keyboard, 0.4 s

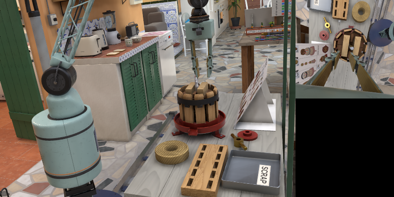R 218 397 1428, 0 100 -1, -93 0 37, 42. Base. Camera 690, -4 33 94, 99 13 0

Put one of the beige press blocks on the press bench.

> f1
